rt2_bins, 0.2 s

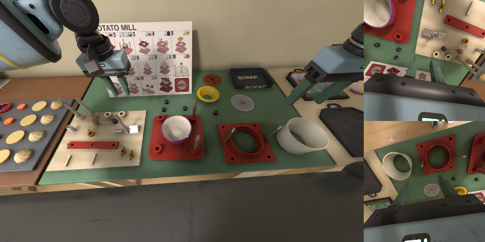R 392 -338 224, 0 -1 -100, 0 100 -1, 69. L 511 177 172, -2 -1 -100, -1 100 -1, 29. Base. Head -4 56. Camera 193 -5 453, 55 -4 -83, -7 -100 0

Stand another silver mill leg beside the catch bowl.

0 128 128 128 128 128 128 96 132 165 129 127 128 126 187 128 128 128 128 128
